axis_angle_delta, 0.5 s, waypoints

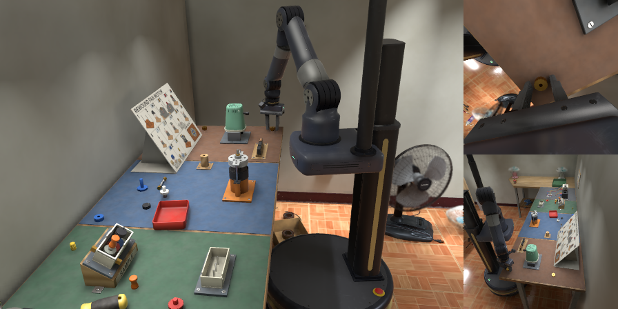R 201 -391 17, 0 0 -100, 90 -43 0, 38. Base. Camera 409 1403 668, 0 -92 -40, -100 2 -5

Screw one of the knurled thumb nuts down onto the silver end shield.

position: -0.1 0.0 0.0; gripper: 0.0
base: 0.0 0.0 0.0
